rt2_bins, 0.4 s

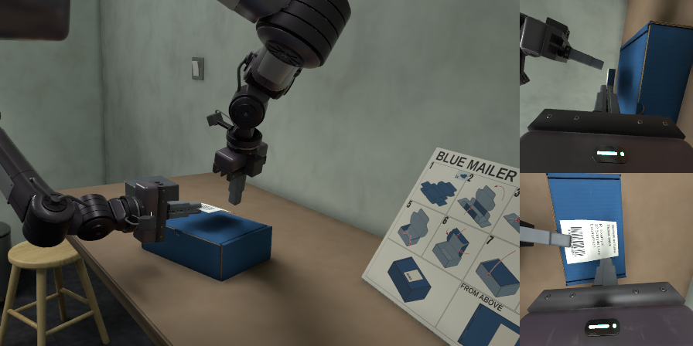R 478 -105 140, 16 29 -94, 98 3 18, 0. L 408 -57 122, 98 -21 -7, -7 2 -100, 0. Base. Camera -241 -774 427, 74 63 -23, 65 -76 4

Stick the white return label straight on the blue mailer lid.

0 129 128 127 126 128 128 254 127 129 120 128 128 126 255 128 128 128
